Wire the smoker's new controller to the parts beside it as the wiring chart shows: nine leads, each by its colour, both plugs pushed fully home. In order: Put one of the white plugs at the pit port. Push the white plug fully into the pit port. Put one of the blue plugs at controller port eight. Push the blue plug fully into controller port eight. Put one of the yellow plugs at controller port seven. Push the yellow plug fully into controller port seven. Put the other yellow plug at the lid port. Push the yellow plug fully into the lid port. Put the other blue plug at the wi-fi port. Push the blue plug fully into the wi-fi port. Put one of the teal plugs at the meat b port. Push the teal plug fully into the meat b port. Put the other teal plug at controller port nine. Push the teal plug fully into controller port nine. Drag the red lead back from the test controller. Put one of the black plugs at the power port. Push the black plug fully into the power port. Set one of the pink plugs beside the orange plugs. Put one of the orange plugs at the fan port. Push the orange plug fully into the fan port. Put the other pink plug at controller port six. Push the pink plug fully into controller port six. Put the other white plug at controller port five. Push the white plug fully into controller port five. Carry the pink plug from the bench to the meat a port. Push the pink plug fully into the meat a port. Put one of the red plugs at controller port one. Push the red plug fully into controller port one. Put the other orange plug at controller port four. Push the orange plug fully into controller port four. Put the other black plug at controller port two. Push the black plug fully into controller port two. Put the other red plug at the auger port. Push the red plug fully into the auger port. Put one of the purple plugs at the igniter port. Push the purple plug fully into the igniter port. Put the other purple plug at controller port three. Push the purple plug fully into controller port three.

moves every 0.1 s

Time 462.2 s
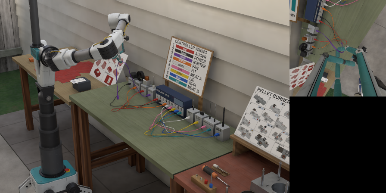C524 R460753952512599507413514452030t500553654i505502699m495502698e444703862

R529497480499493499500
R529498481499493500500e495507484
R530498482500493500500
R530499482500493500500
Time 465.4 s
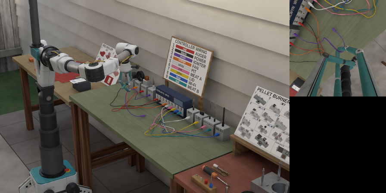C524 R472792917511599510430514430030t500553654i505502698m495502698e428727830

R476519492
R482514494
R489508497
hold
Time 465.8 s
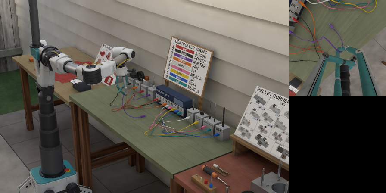C524 R466797915511599510430514430030t500553654i505502698m495502698e425729826

R496501500
hold
R498499500
hold
hold
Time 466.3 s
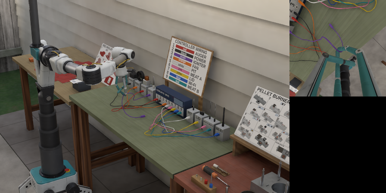C524 R466797914510599510430514430030t500553654i505502698m495502698e425729826

R494501504
R489505509500499500500
R482510516500498500500
R477515521500496500500
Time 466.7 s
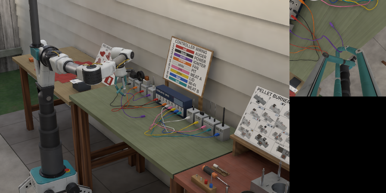C524 R464799916510599510431514429030t500553654i505502698m495502698e425729827

R474518524500495500500
R473521524500494500500e509499510
R473523524500493500500e510499511
R474525523500493500500e511500511
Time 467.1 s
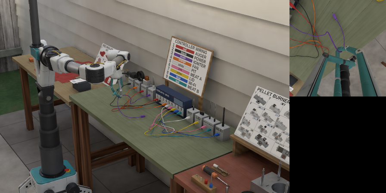C524 R456805924510599510435514425030t500553654i505502698m495502698e429729831

R474527521501493500500e509501511
R476529520501494500500e510504510
R477531517501494501500
R478533516500494500500
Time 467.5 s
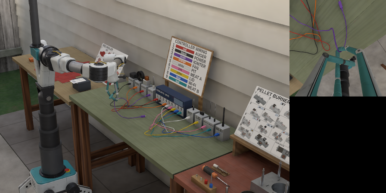C524 R449814930509599511440514421030t500553654i505502698m495502698e433729835

R480535514500494500500
R482536513500494500500
R484537510500494500500
R486537508500495500500
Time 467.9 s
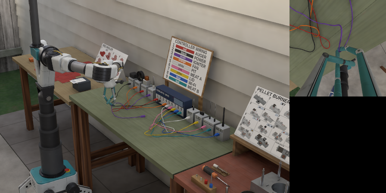C524 R443826934508599511446514417030t500553654i505502698m495502698e438732840

R490531505
R493524503501498500500
R495514501
hold
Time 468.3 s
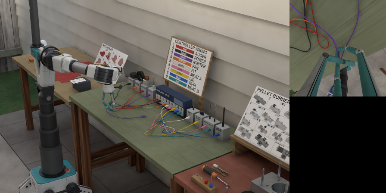C524 R441835935507599512448514416030t500553654i505502698m495502698e439735843

R498502500500500500500
hold
R499499501
hold
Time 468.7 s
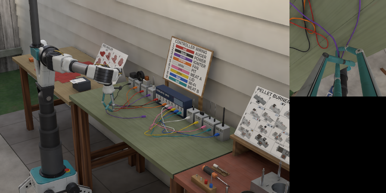C524 R441835935507599512448514416030t500553654i505502698m495502698e439735843

hold
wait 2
Ri510507501m490507501
hold
hold
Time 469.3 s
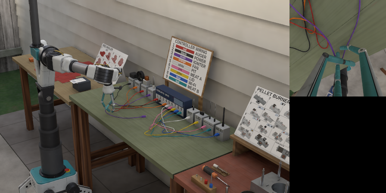C524 R441835935507599512448514416044t500553654i514508699m486508699e439735843

hold
hold
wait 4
Ri516509500m484509500
hold
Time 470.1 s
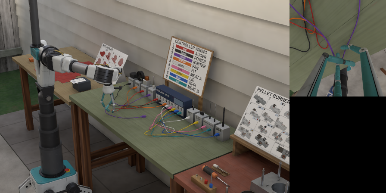C524 R441835935507599512448514416051t500553654i518511700m482511699e439735843

Ri514508500m485508500
hold
hold
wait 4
R493495503
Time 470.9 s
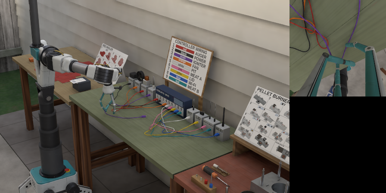C524 R441835935507599512448514416072t500553654i532519700m467518699e439735843

R487490505
R482485508e502495502
R480482508e502493503
R481480508e502493502
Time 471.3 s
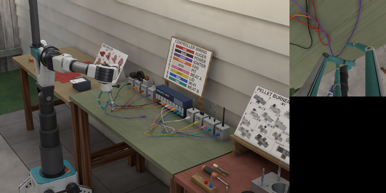C524 R437832937507599512448514416072t500553654i532519700m467518699e440734844

R482478507e501493501
R484477506e501491501
R485476506e500493501
R487479505e500493499
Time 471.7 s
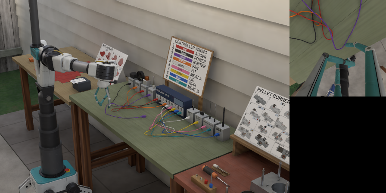C524 R432825939507599512448514416072t500553654i532519700m467518699e441731846

R489482504
R492488503
R495493502
hold
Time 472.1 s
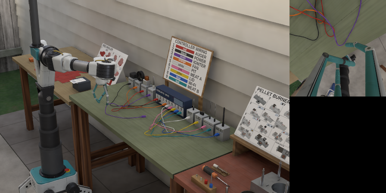C524 R430821940507599512448514416072t500553654i532519700m467518699e442730847

hold
hold
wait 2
R506494497500501499500
R514490493501503499500
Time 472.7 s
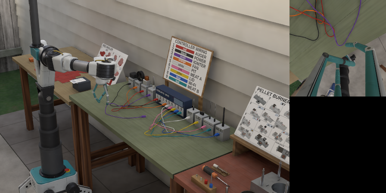C524 R431820939508599512448514416072t500553654i532519700m467518699e442730847

R527485488502509497500
R537485483504515495500
R549488479505519494500
R558493476505521493500
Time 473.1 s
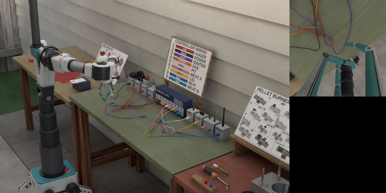C524 R443816934514598514437520425072t500553654i532519700m467518699e436730838

R563499475505521493500
R566504475505521492500
R566509476505521492500
R566513476505522492500
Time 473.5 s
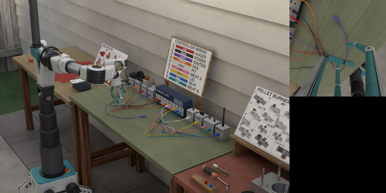C524 R465818927524596515423529443072t500553654i532519700m467518699e430732831

R563519479505522492500e496503496
R560524482505522492500
R550527488505521492500
R539528493505521492500
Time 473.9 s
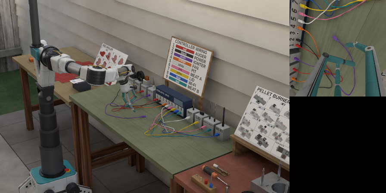C524 R484825921535593513415537464072t500553654i532519700m467518699e430732831

R526525497504516494500
R516520500502511495500
R508512502501506497500
hold
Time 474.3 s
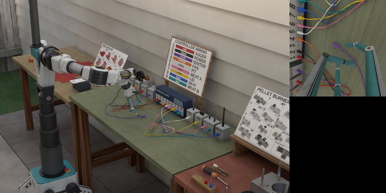C524 R490832921540591511413542476072t500553654i532519700m467518699e433734834

hold
hold
hold
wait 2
Ri485491500m515492501
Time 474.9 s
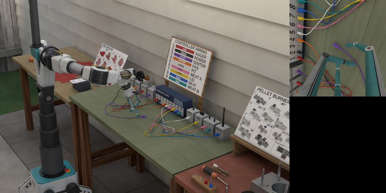C524 R490832921541591511413542476072t500553654i532518700m467518699e433734835

R499498500
Ri486492500m515492500
hold
hold
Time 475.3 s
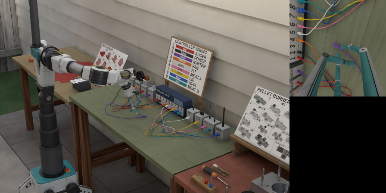C524 R490832921541591511413542476047t500553654i516509700m484509700e433734834

hold
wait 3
R507502503
R514506506
R518513508
